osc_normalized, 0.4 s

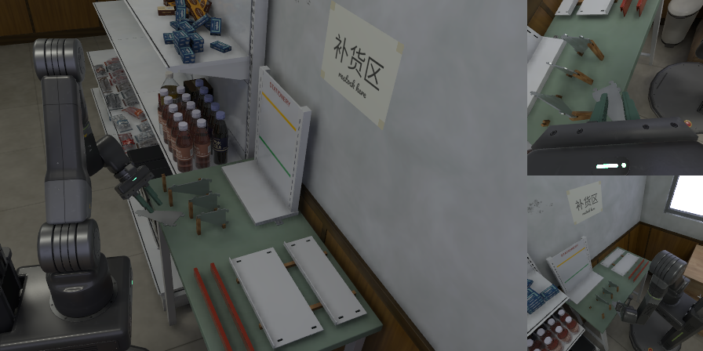R 240 316 886, 55 -36 -75, -74 -62 -25, 26. Base. Camera 305 -817 1884, 19 76 -62, 98 -20 6

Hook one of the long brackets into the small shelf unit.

[-0.161, 0.064, -0.104, 0.390, -0.556, -0.008, 0.53, 0.000, 0.000, 0.000]
